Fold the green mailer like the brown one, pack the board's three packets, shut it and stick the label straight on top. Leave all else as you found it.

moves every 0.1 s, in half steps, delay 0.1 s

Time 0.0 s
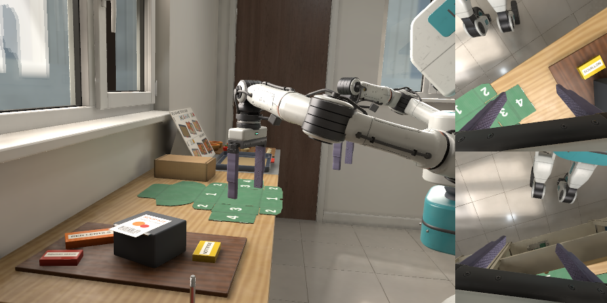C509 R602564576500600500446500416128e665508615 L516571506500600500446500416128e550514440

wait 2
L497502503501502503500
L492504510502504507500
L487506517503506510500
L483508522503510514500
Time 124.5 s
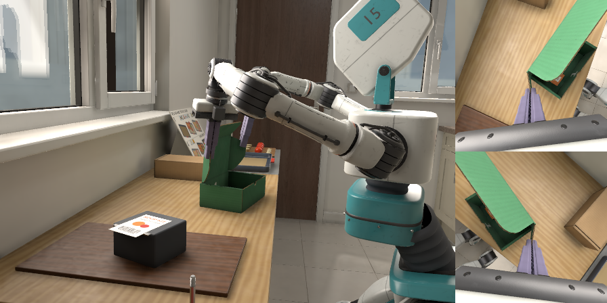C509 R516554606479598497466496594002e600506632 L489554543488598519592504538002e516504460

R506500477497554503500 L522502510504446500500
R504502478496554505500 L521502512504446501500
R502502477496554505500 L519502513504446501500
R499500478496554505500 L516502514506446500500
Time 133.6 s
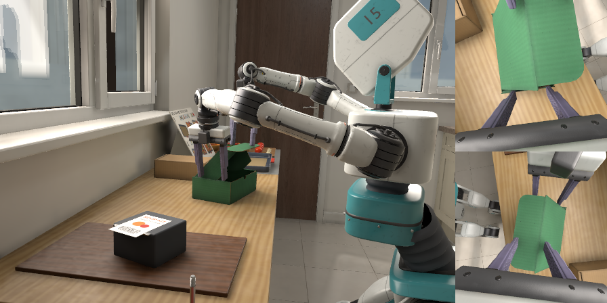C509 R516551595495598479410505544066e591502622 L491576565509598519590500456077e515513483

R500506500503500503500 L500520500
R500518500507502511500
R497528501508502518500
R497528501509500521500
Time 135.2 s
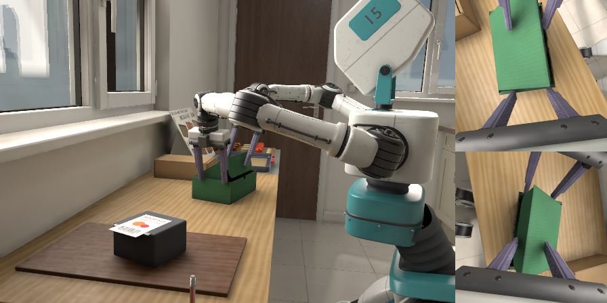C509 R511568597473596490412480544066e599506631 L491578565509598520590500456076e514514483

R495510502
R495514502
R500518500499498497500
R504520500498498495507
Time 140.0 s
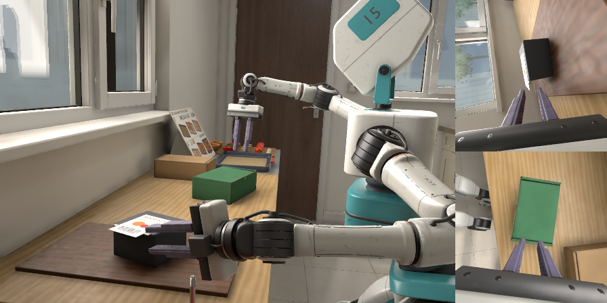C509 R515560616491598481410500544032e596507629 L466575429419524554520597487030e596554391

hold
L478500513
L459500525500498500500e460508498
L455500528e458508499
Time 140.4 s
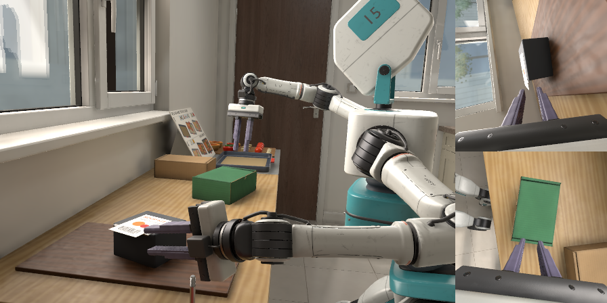C509 R516560616491598481410500544032e596507629 L465575430419524554520597487030e594554391

L463500525
L466500524
L469500520
L481500512
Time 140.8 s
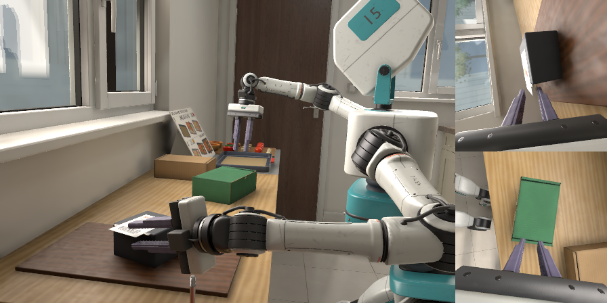C509 R515560616491598481410500544032e596507629 L456575436419524553520597487030e585554391

hold
hold
L502500501500500500470
hold
hold
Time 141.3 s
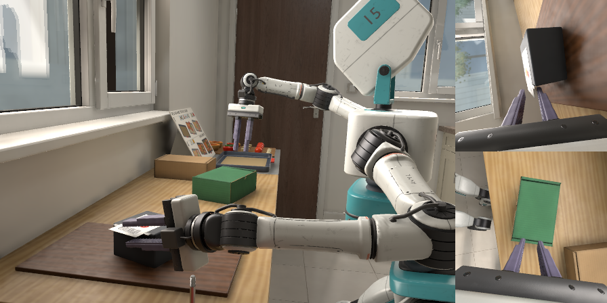C509 R515560616491598481410500544032e596507629 L453575437419524553520597487030e582553390

hold
hold
hold
hold
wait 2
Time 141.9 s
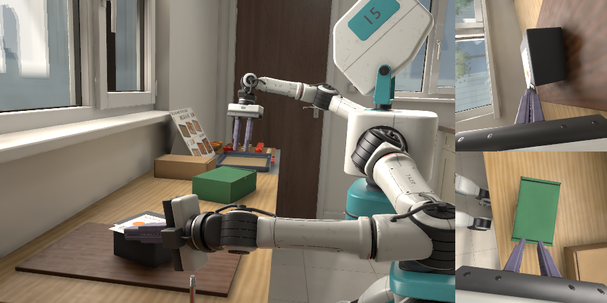C509 R515560616491598481410500544032e596507629 L453575437419524553520597487000e582553390

hold
L499494497
L496486494
L493480489
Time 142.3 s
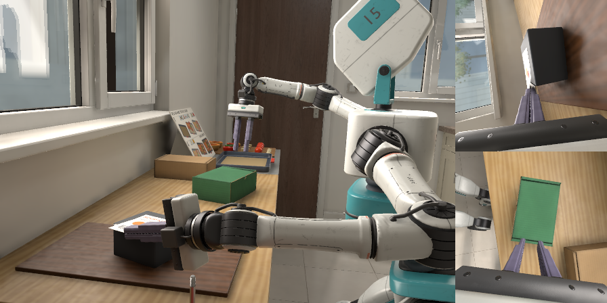C509 R515560616491598481410500544032e596507629 L453574438419524554520597487000e582553390

L492476486
L495462492
L499448497
L501438503
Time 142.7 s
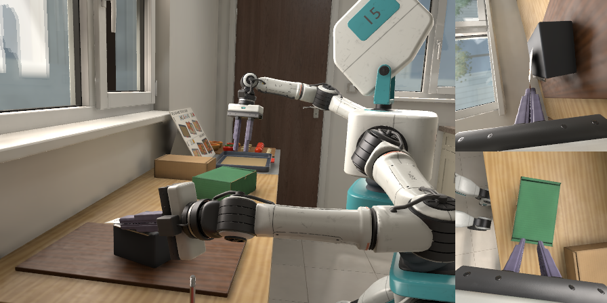C509 R515560616491598481410500544032e596507629 L452567435419524553520597487000e581550390

L500440500
L500464500
L500488500
hold
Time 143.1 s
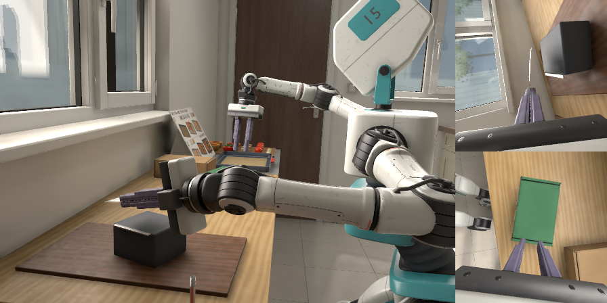C509 R515560616491598481410500544032e596507629 L452557435419525553521597487000e581545389

hold
L479476539504502508500
L460452579505506515500
L453444598507506515500
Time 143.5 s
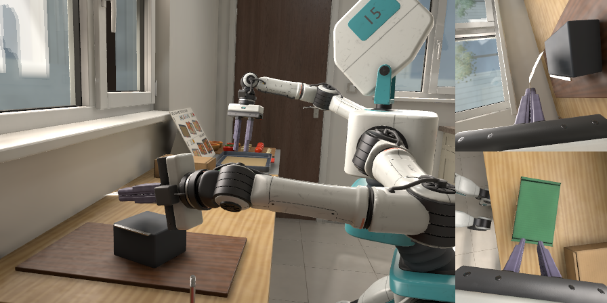C509 R516560616491598481410500544032e596507629 L449554441419520555516598488000e579544389

L458446595509504516500
L464450596509504516500
L468454597508504514500
L473456597508504512500
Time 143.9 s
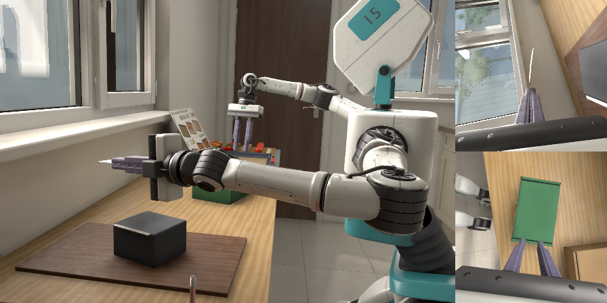C509 R515560616491598481410500544032e596507629 L440542462419507559505600494000e565541391

L477460596509504510500
L486468582510502508500
L493476570508502507500
L494480562507502505500
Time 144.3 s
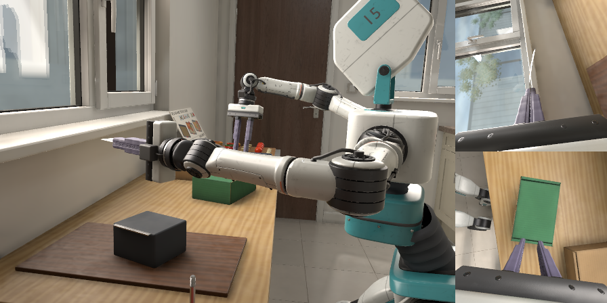C509 R515560616491598481410500544032e596507629 L436535481421498561498600500000e552536396

L494480568507500505500
Re502500501 L496480586507500503500e450498532
L500480603509502503500
L506488611510502502500
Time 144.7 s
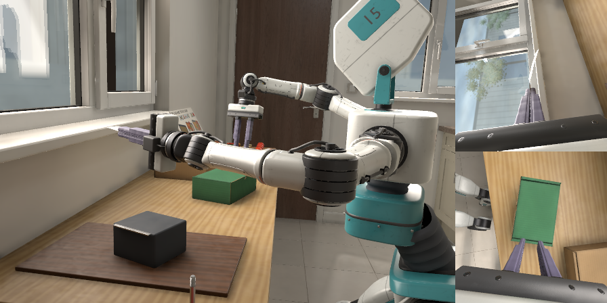C509 R515560616491598481410500544032e596507629 L435530498421492561495600506000e543534402

L512486611510500502500
L518494607509498499500
L524502607507498498500
L532508610508498496500
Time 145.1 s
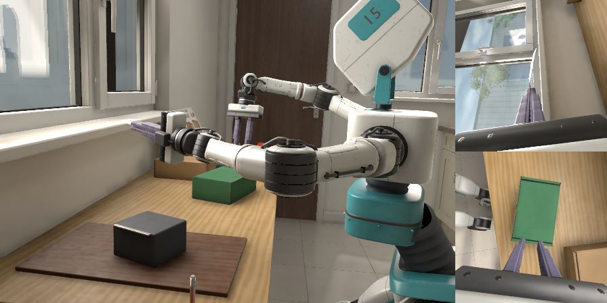C509 R515560616491598481410500544032e596507629 L438528522421488560494599513000e529535414

L539516608507498494500
L543522601503498493500
L549528593500496494500
L555532589498496493500e463494582
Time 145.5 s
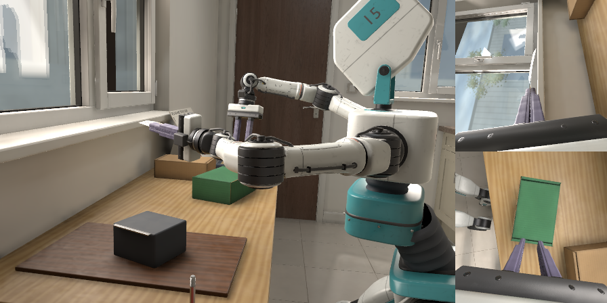C509 R515560616491598481410500544032e596507629 L447532545420489559498599516000e518536430

Re500500500 L560536584497496490500e469480584
L567538578496496492500e475470591
L572544571495496492500e481470591
L576546565491494490500e488470596
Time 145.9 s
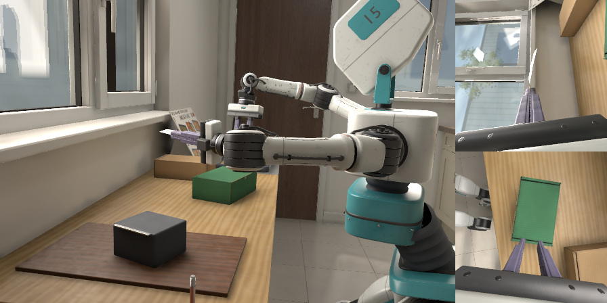C509 R515560616491598481410500544032e596507629 L460540563417495556504599514000e511532449

L581548558488494491500e494472596
L586544551488496493500e501474594
L587544541488496493500e509478597
L588546533485494494500e515476597
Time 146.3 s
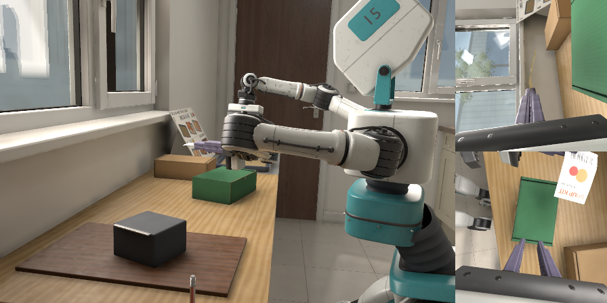C509 R515560616491598481410500544032e596507629 L479551575415504553509599506000e510527469

L588542528484496496500e523468594
L583538522484496496500e530466590
R500500500 L567528514486496497500e530466573
L534514506e520478539
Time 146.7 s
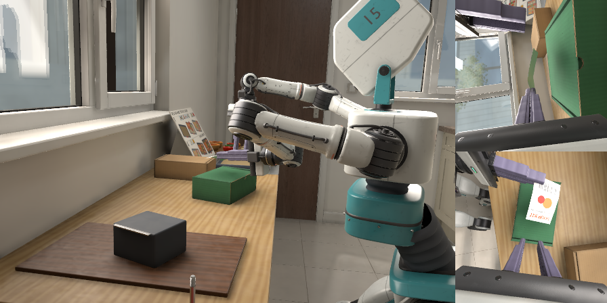C509 R515560616491598481410500544032e596507629 L497559580414512549511599495000e514520490

L508504501e504496508
Le499500497
hold
hold
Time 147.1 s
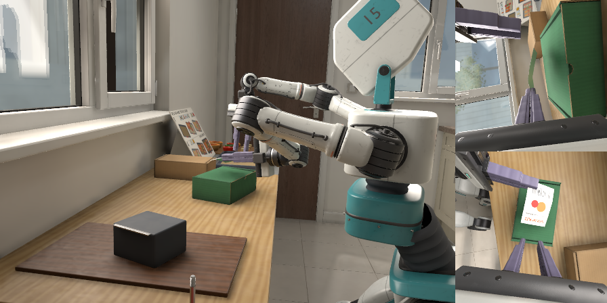C509 R515560616491598481410500544032e596507629 L500560581414514548512599493000e517518495

hold
L500520500
R498502495 L501540498
R481520470 L501550498
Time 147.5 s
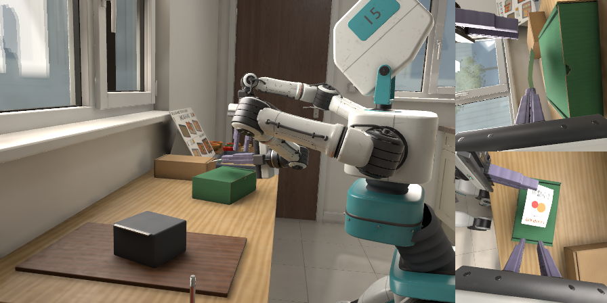C509 R515560616491598481410500544032e596507629 L500563581414514548512599493000e517519495

R464540442 L501546498500498500500
R456550428e457512467 L501528498
R459550432
R472546454 L502502505
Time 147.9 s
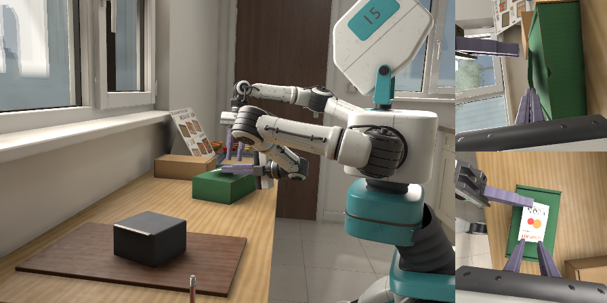C509 R508569603491598481410500544032e590510624 L500571580413514548512599494000e517524498

R488544481 L504502508
R497536497
R500528500
R499518502
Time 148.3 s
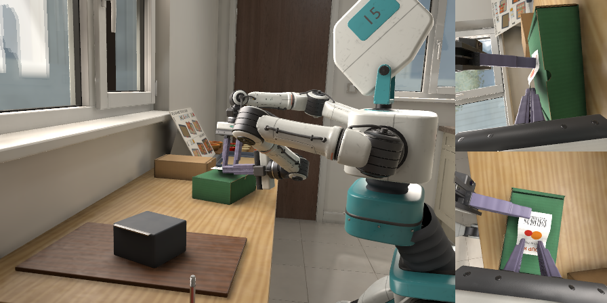C509 R505577599491598481410500544031e586513622 L500571582413514548512599493000e517525499

hold
R500516504
hold
hold
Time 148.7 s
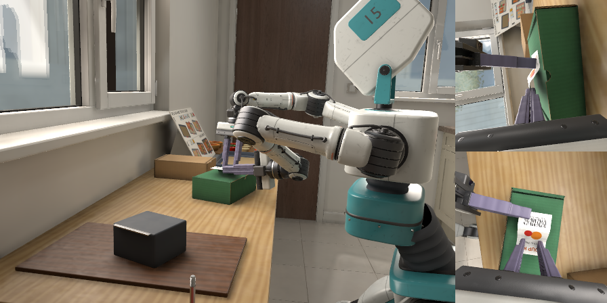C509 R505577599490598481410499544031e586513623 L501571582413514548512599493000e517525499

L497502501500500500500
hold
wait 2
L500500500500500500520
hold
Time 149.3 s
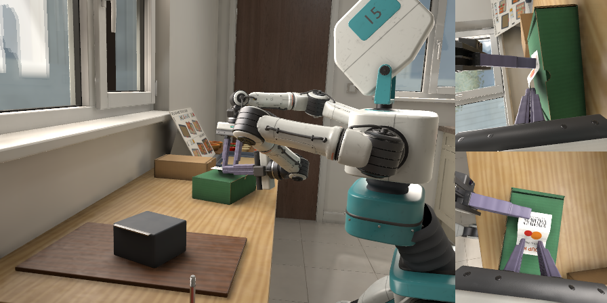C509 R505577599490598481410499544031e586513623 L500572581413514548512599493000e517525499

hold
hold
hold
hold
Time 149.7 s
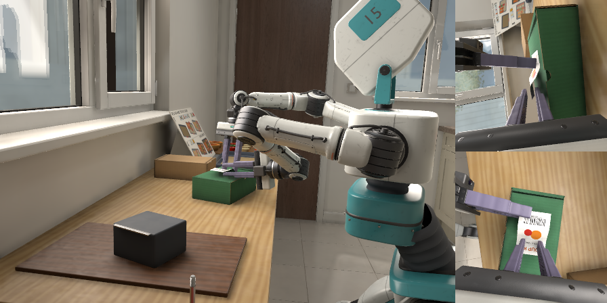C509 R505577599490598481410499544031e586513623 L501571581413514548512599493020e517525499

hold
L509500493
L525498484
L541494475
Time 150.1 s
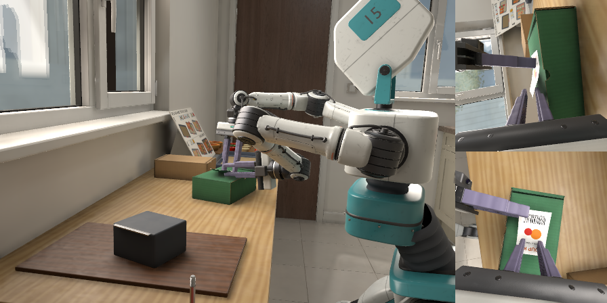C509 R505577599490598481410499544031e586513623 L502571580413514548512599493020e517525499

L554494469500500500540
R501506503 L547484466e508486512
R501492503 L528468470e509462503
R492484486 L506460468e512436492
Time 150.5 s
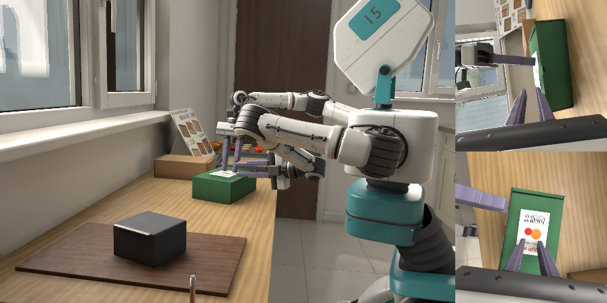C509 R505577599490598481410500544032e586513623 L512568573414514548512599493034e518523501

R482484463 L489460462e506432472
R480496456 L479464458
R483508466 L475466459500498500500
R490516481 L483476472
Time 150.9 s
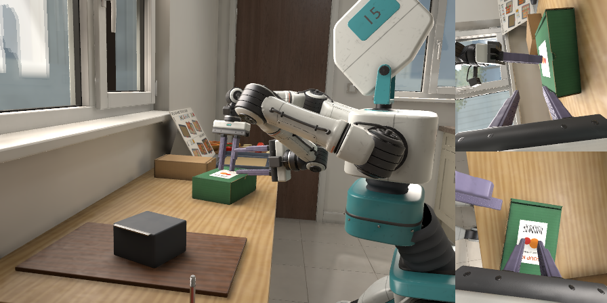C509 R502575592491598481410500544032e583513618 L510560565414514548512599493060e519511495

R496522492 L492490488
R500518500
hold
R500504500
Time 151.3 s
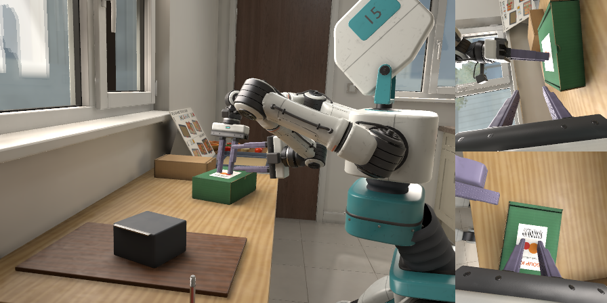C509 R501577590490598481410499544031e581514617 L508557562413514548512599493060e518508489

R500492500
R493484485
R483484464
R481496459
